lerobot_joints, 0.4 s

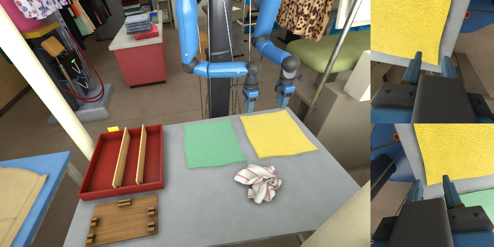R joints -54 -10 106 -4 -94 -26, 270 16 72, 8 -2 -100, 98 -18 8, 42. L joints -5 -24 117 0 -89 -94, 302 194 72, 7 -1 -100, -98 17 -8, 42. Torso joints 797. Base. Camera 978 -448 708, -74 11 -66, 24 96 -12
{"right_j1.pos": -53.7, "right_j2.pos": -10.2, "right_j3.pos": 106.3, "right_j4.pos": -4.1, "right_j5.pos": -94.2, "right_j6.pos": -26.5, "right_grip.pos": 44, "left_j1.pos": -5.4, "left_j2.pos": -23.8, "left_j3.pos": 117.1, "left_j4.pos": 0.3, "left_j5.pos": -88.9, "left_j6.pos": -94.3, "left_grip.pos": 44, "t1.pos": 796.5, "forward.pos": 0.0, "left.pos": 0.0, "turn_left.pos": 0.0}

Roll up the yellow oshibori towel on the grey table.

{"right_j1.pos": -54.3, "right_j2.pos": -9.0, "right_j3.pos": 96.1, "right_j4.pos": -4.8, "right_j5.pos": -84.9, "right_j6.pos": -25.1, "right_grip.pos": 44, "left_j1.pos": -4.3, "left_j2.pos": -22.8, "left_j3.pos": 107.2, "left_j4.pos": 0.3, "left_j5.pos": -79.4, "left_j6.pos": -95.8, "left_grip.pos": 44, "t1.pos": 796.6, "forward.pos": 0.0, "left.pos": 0.1, "turn_left.pos": 0.0}
